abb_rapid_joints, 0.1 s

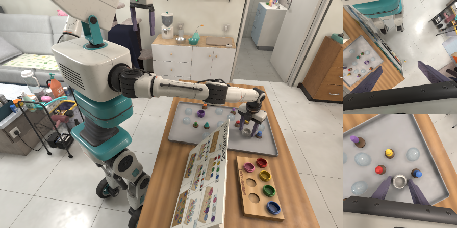R joints 86 61 -115 50 -72 60 -7, 516 -595 30, 14 -2 -99, -13 -99 0, 61. L joints 144 15 -114 72 140 -101 51, 432 89 468, 0 0 -100, 0 100 0, 128. Torso joints 390. Base. Camera -345 -760 781, 60 50 -63, 64 -77 0
T_ROB_R: MoveAbsJ [86.1,61.1,-114.6,50.1,-71.8,59.7,-7.0], vmax, fine, tool0;
T_ROB_R: g_MoveTo 60.8;
T_ROB_L: MoveAbsJ [143.5,15.5,-113.9,72.5,140.0,-101.0,50.8], vmax, fine, tool0;
T_ROB_L: g_MoveTo 128.0;
Set_torso [390.5];
Set_base [0.0,0.0,0.0];

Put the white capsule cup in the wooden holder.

T_ROB_R: MoveAbsJ [86.0,61.1,-114.5,49.9,-71.6,59.8,-7.3], vmax, fine, tool0;
T_ROB_R: g_MoveTo 35.8;
